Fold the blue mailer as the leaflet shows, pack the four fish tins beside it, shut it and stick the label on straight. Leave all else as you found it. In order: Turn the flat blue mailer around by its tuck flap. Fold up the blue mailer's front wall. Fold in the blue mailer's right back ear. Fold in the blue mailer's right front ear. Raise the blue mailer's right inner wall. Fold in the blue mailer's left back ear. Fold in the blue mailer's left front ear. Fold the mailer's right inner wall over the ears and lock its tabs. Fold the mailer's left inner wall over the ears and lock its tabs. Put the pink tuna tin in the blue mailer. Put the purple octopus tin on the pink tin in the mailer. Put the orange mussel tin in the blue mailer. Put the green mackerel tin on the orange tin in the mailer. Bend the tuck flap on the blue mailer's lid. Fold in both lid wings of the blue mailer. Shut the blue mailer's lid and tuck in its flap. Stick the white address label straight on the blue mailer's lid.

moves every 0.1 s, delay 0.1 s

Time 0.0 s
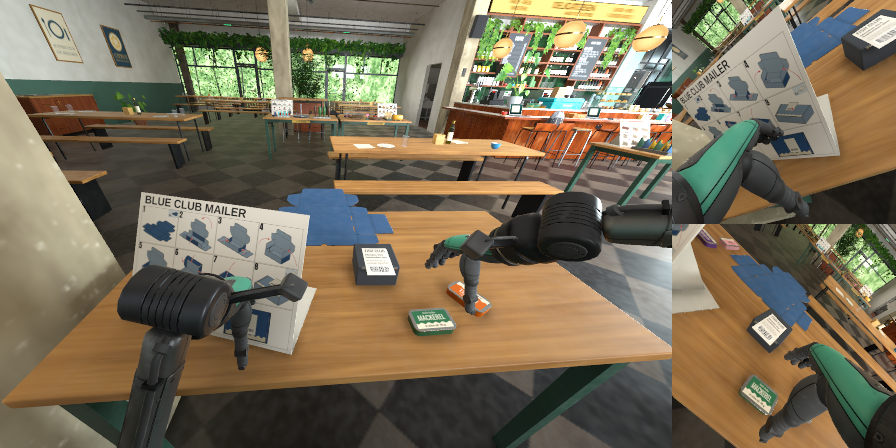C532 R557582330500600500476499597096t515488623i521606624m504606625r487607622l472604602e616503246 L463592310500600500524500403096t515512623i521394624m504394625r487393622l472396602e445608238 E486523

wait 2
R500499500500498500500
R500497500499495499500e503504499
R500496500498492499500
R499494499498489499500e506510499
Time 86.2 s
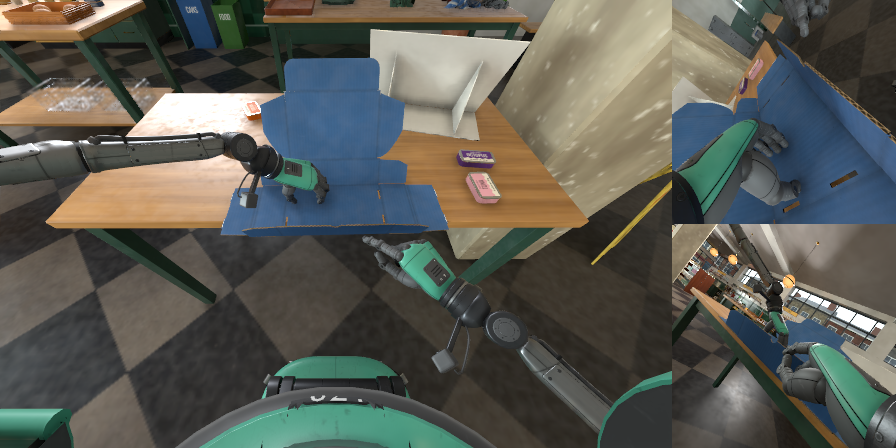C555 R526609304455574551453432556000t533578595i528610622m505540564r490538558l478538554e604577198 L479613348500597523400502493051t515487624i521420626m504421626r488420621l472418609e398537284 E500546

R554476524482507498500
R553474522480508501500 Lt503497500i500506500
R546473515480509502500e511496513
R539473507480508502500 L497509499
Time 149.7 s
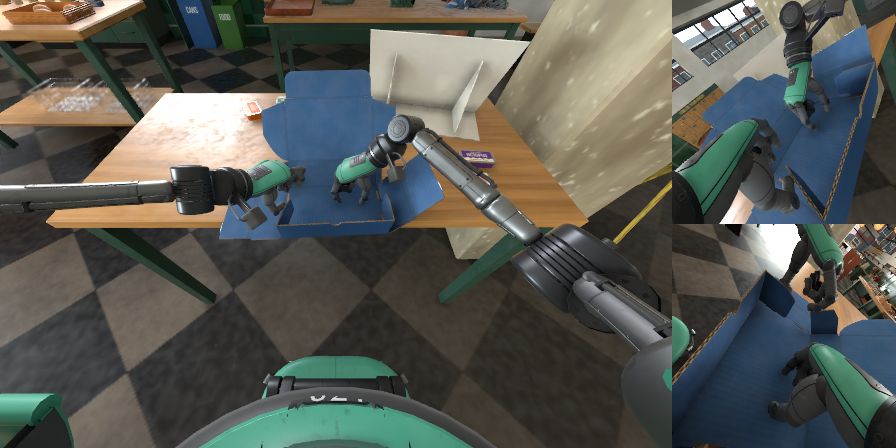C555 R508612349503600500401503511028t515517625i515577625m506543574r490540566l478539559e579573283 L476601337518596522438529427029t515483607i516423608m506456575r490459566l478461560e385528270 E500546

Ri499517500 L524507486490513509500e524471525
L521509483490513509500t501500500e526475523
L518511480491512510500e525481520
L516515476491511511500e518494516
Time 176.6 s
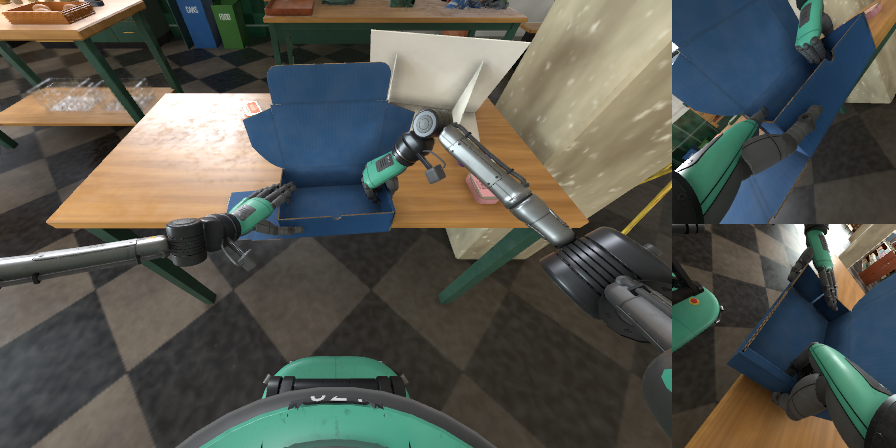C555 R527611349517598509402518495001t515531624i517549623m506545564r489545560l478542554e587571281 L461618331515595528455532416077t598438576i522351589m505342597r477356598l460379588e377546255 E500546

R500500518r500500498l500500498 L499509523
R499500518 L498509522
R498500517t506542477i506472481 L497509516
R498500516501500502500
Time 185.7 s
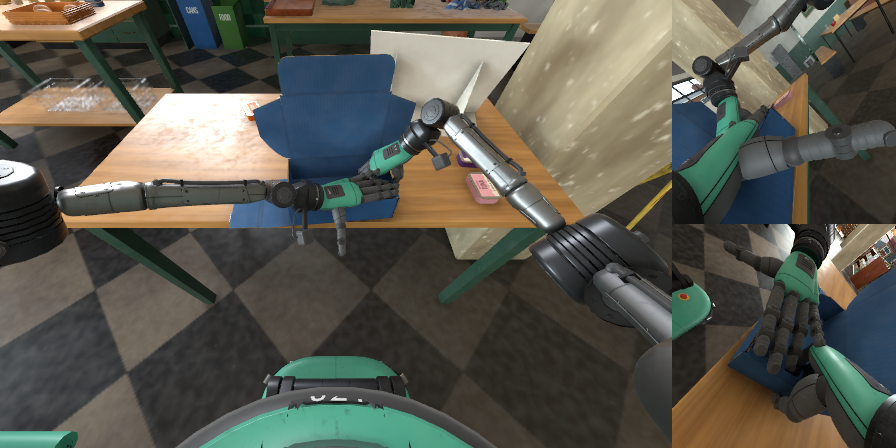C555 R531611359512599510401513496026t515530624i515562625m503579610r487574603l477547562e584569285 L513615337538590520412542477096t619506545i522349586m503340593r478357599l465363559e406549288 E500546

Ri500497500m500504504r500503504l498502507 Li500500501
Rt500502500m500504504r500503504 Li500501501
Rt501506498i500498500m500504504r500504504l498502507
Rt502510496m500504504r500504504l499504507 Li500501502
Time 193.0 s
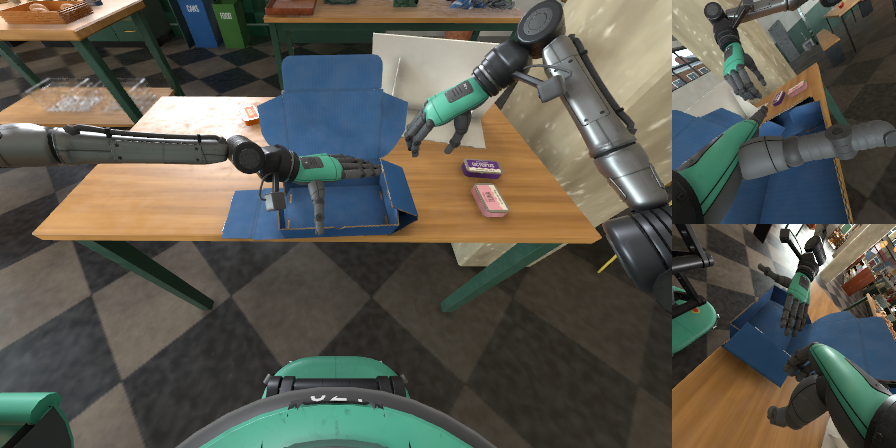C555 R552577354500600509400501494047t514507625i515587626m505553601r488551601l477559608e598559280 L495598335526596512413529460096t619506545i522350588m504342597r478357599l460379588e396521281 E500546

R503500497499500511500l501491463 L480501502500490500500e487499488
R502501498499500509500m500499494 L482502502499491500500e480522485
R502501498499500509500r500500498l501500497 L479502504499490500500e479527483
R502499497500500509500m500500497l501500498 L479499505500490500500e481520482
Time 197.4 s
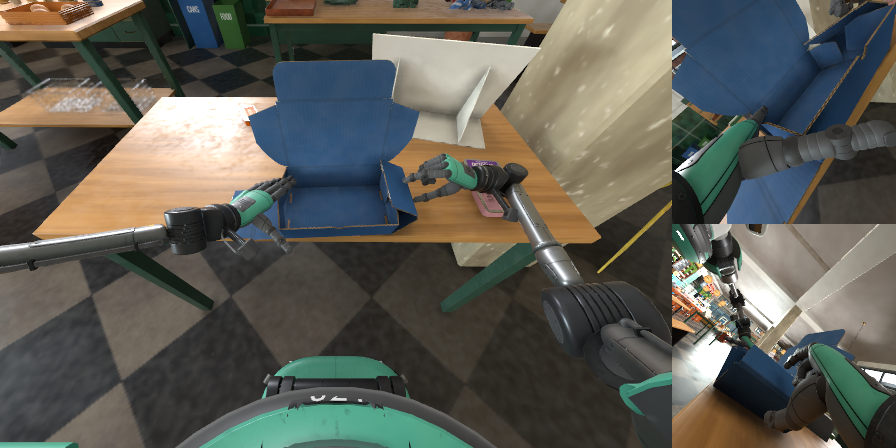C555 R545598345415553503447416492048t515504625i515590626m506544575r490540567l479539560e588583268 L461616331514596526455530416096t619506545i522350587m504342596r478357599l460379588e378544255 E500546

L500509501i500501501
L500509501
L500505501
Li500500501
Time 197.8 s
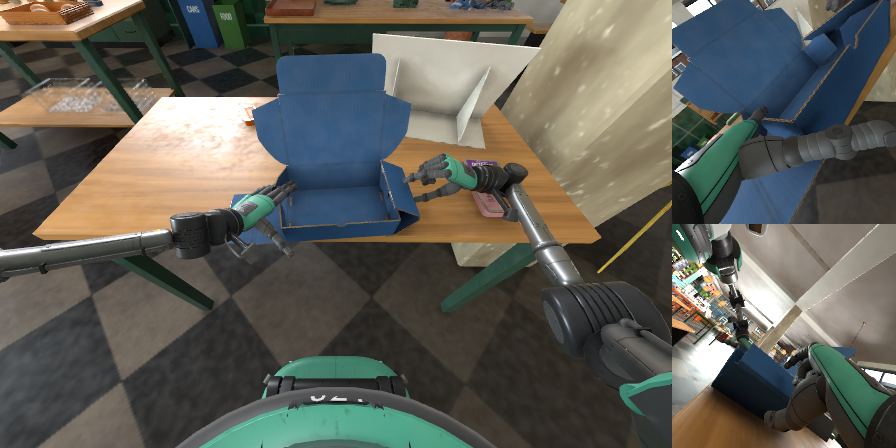C555 R545598345415553503447416492048t515504625i515590626m506544575r490540567l479539560e588583268 L461619332514596526455529415096t619506545i522350588m505342596r477357599l460379588e378545256 E500546

hold
Li500501502
hold
Lt498503508
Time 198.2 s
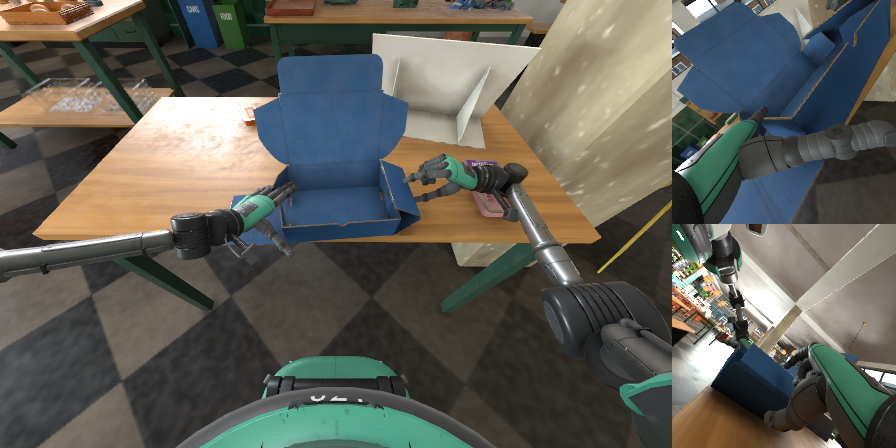C555 R545598345415553503447416492048t515504625i515590626m506544575r490540567l479539560e588583268 L461619332514596526455529415096t619506545i522351589m505342596r477357599l460379588e378545256 E500546

Lt498497512
Lt499490513i500501501
Lt499491507
Lt499484508i500501501
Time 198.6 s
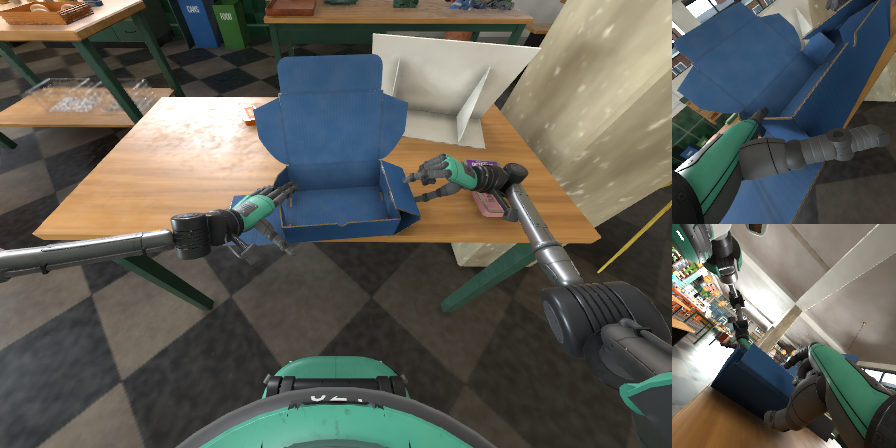C555 R545598345415553503447416492048t515504625i515590626m506544575r490540567l479539560e588583268 L461619332514596526455529415096t617497560i522352590m505342596r477357599l460379588e378545256 E500546

Lt498483508
Lt497485508i500501501
Lt495483508i500501501
Lt494483507i500501501
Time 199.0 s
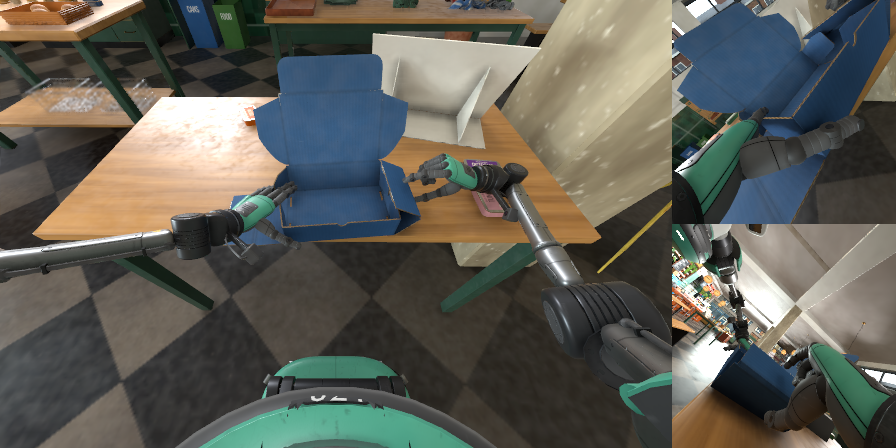C555 R545598345415553503447416492048t515504625i515590626m506544575r490540567l479539560e588583268 L461619332514596526455529415096t614478569i522353591m505342596r477357599l460379588e378545256 E500546

Lt494483506
Lt493483505i500501501
L500500500t492483503
Lt491483503i500501501
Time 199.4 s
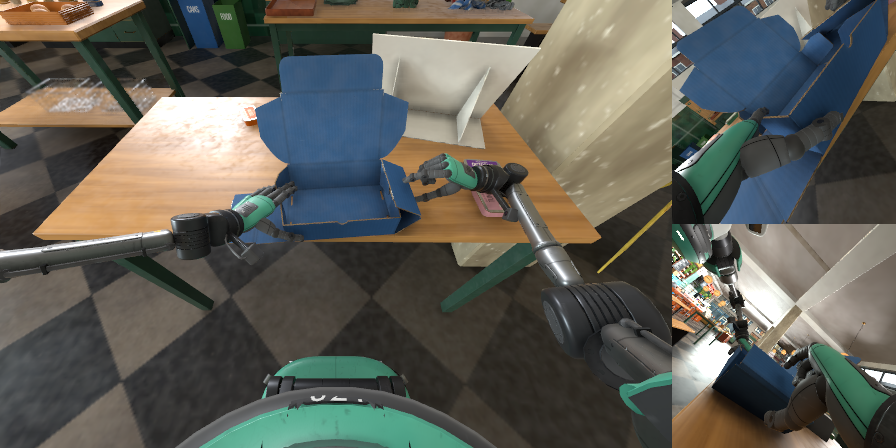C555 R545598345415553503447416492048t515504625i515590626m506544575r490540567l479539560e588583268 L461619332514596526455529416095t607458575i522354592m505342596r478357599l460379588e378545256 E500546

Lt490484502
Lt490484502i500501501
Lt489485501
hold
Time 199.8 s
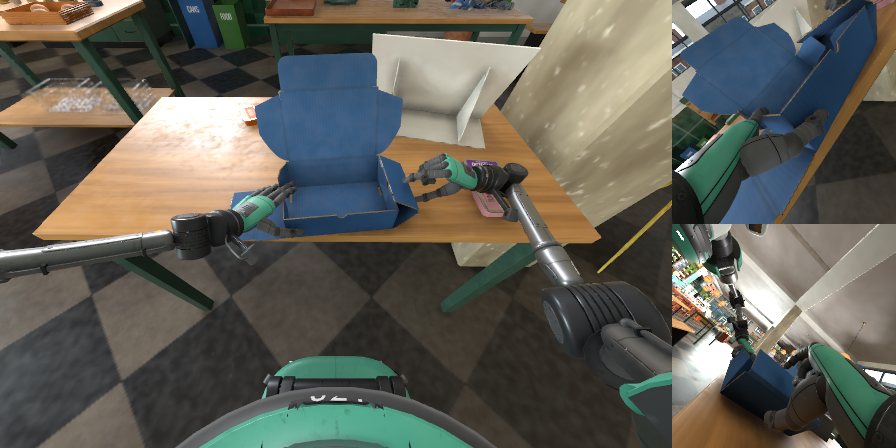C555 R545598345415553503447416492048t515504625i515590626m506544575r490540567l479539560e588583268 L461619332513596526455529416081t598444578i521354592m505342596r477357599l460379588e378545256 E500546

hold
Lt489487501
Lt488487500
Lt488488500i500501502
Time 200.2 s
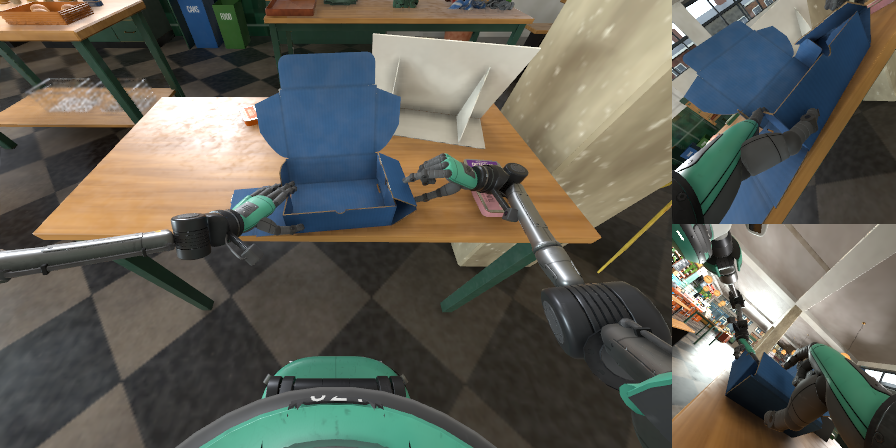C555 R545598345415553503447416492048t515504625i515590626m506544575r490540567l479539560e588583268 L461619332513596526455529416072t590435579i521353591m505342596r478357599l460379588e378545256 E500546

Lt487488500
Lt486489499i501502503
Lt486489499
Lt486491498
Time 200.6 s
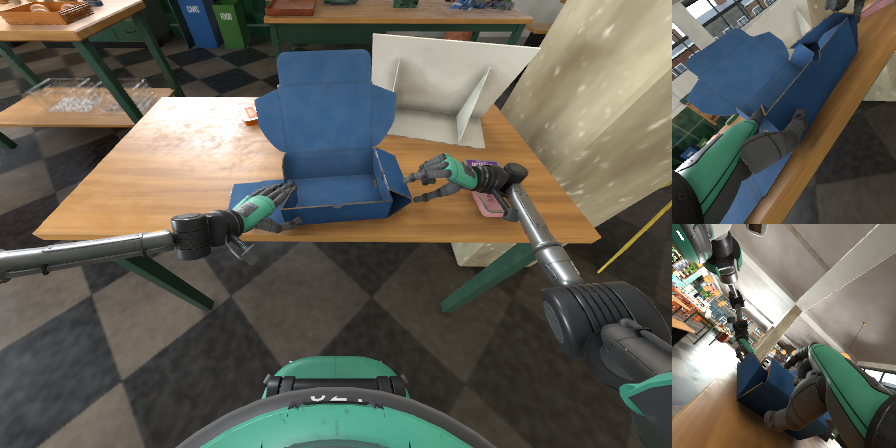C555 R545598345415553503447416492048t515504625i515590626m506544575r490540567l479539560e588583268 L461619332513596526455529415059t576423579i521355593m505342596r478357599l460379588e378545256 E500546

Lt486492498
Lt487493498
Lt494497500
Lt499501500i500501501
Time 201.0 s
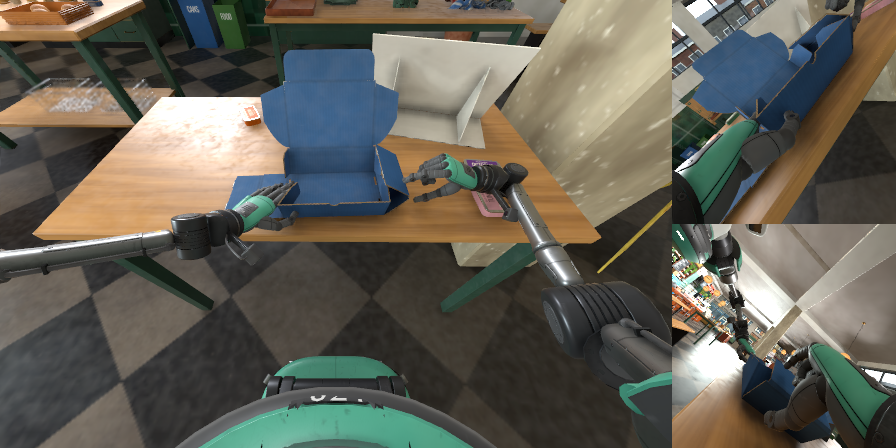C555 R545598345415553503447416492048t515504625i515590626m506544575r490540567l479539560e588583268 L461619332513596526455529415052t563416577i521355593m505342596r478357599l460379588e378545256 E500546

Lt504505501
Lt515508501i500499500
Lt516508500i500499499
Lt516508498
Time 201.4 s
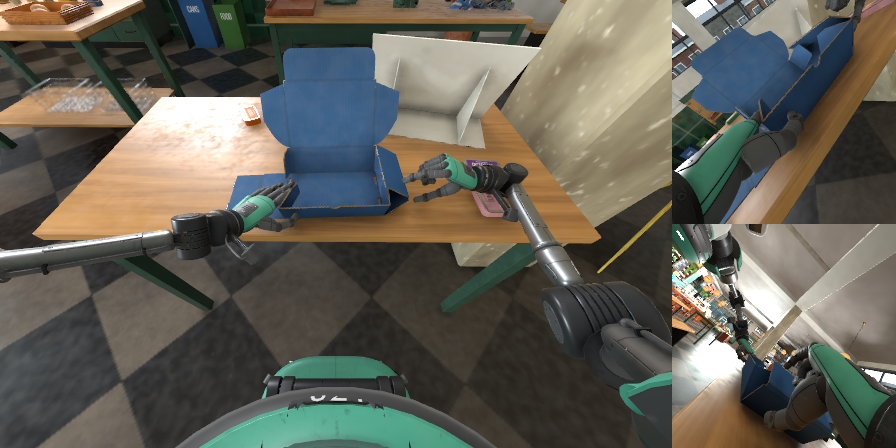C555 R545598345415553503447416492048t515504625i515590626m506544575r490540567l479539560e588583268 L461619332513596526455529415060t576423579i521354594m505342596r478357599l460379588e378545256 E500546

Lt516510496
Lt515510496
Lt514511496
Lt513512495
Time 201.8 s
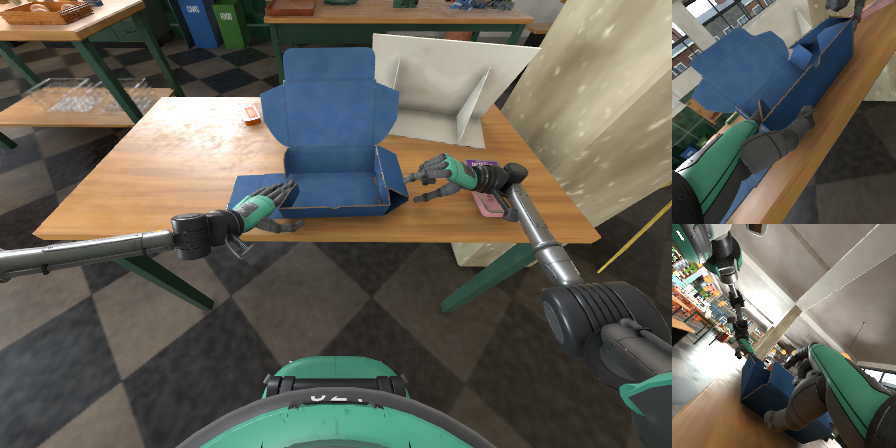C555 R545598345415553503447416492048t515504625i515590626m506544575r490540567l479539560e588583268 L461619332513596526455529415071t594435574i521355593m505342596r478357599l460379588e378545256 E500546

Lt512513495
Lt511514495
Lt510515494
Lt509515494
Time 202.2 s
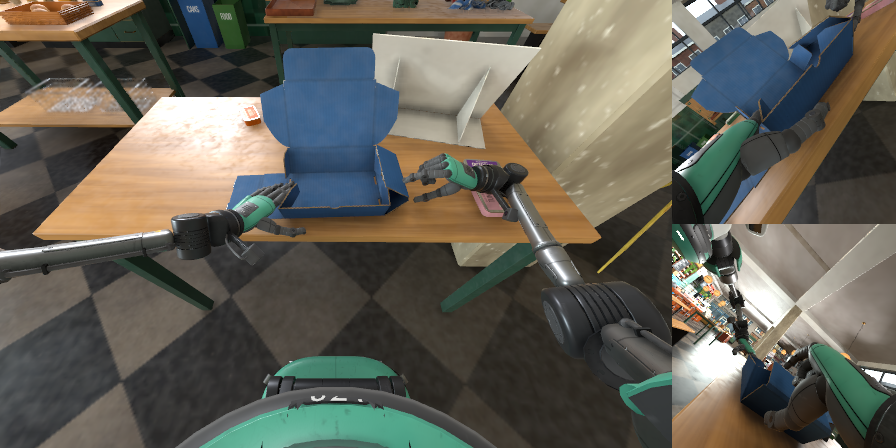C555 R545598345415553503447416492048t515504625i515590626m506544575r490540567l479539560e588583268 L461619332513596526455529415088t609451568i521354593m505342596r478357599l460379588e378545256 E500546

Lt508516494
Lt507516493
R501498500i500499500 Lt505517492
R507484500t500506500i500494500 L490497497t504515491
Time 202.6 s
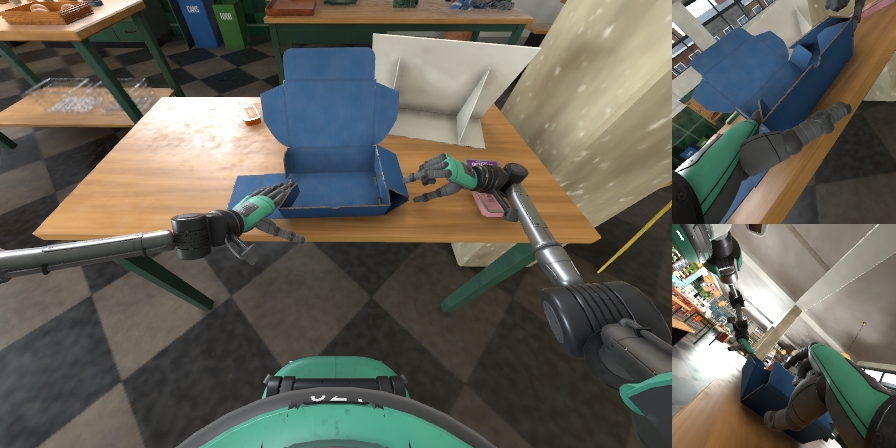C555 R545598345415553503447416492048t515504625i515589626m506544575r490540567l479539560e589583268 L461619332513596526455529415096t618471559i521354593m505342596r478357599l460379588e378545256 E500546

R513465501500500499500t500511500i500489500 L478492493t503515492
R510454501499501492500i500489500 L475483491t502516491
R499455500498502483500t500501500i500498500 L482474493t500517493
R489465500497503477500t501515498i502485498m500500498r500500498l500500498e523483496 L491468497t499516494
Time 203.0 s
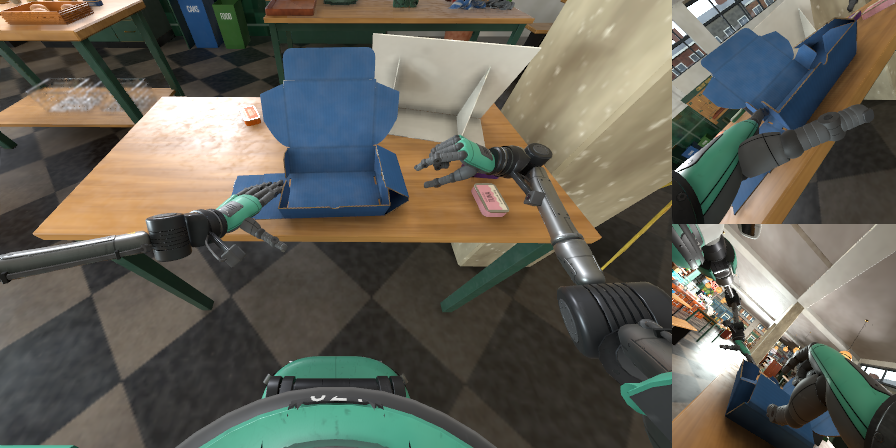C555 R549585345419559504441420494032t515514625i515579626m506544575r490540567l479539560e592581267 L454615329514596526455529415096t621488550i521354593m505342597r478357599l460379588e375542249 E500546

R483474500497504475500t500501500i500498500m500500499r500500499l500500499 L497466499t498512497
R481480501496504474500i500499500m500500501 L500465500t498509497
R479481501497505474500t500496500i499506500m500500501r500500501l500500501 L500465500t499506498
R479481501497505474500 L500475500
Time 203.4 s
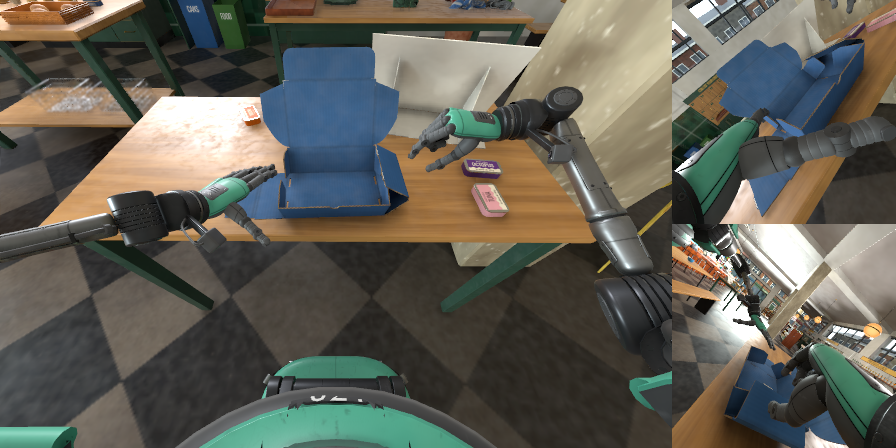C555 R542575345449586504414449501029t515516625i515576625m506544574r490540566l479539559e601571269 L452599329514596526455529415096t619504545i521354593m505342597r478357599l460379588e373537242 E500546

R479482500497504475500t500501500i500501500
R479483501497504475500 L500498500t499504498
R478483501497504474500
R478483501497504474500
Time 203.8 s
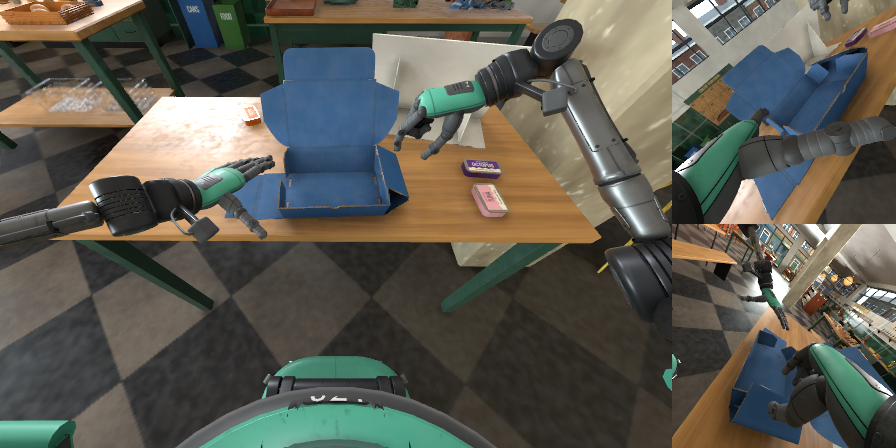C555 R535569345482598502402482508029t515517624i515577625m506544574r490540566l478539560e599562278 L452597329513596526455529415096t619505545i521354593m505342597r478357599l460379588e372536242 E500546

R479483501497504475500
R485488500498503482500
R493494500
hold
